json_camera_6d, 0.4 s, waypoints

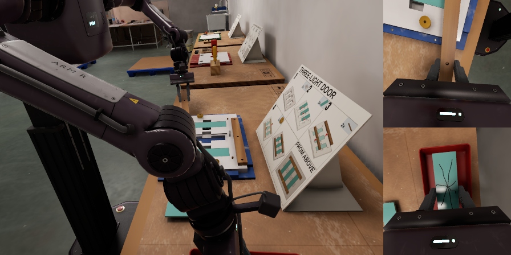R 92 246 416, 43 82 39, -11 47 -87, 49. L -34 -134 1147, 11 98 18, -99 11 -1, 30. Base. Camera 489, -9 -88 -46
{"right": {"position": [0.092, 0.246, 0.416], "rotation": [0.896, -0.331, -0.296, -0.114, 0.473, -0.874], "gripper": 0.049}, "left": {"position": [-0.034, -0.134, 1.147], "rotation": [0.033, 0.174, -0.984, -0.994, 0.110, -0.014], "gripper": 0.030}, "base": [0.000, 0.000, 0.000]}

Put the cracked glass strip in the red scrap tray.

{"right": {"position": [0.093, 0.284, 0.437], "rotation": [0.896, -0.331, -0.295, -0.112, 0.473, -0.874], "gripper": 0.040}, "left": {"position": [-0.034, -0.134, 1.147], "rotation": [0.033, 0.173, -0.984, -0.994, 0.109, -0.014], "gripper": 0.016}, "base": [0.000, 0.000, 0.000]}
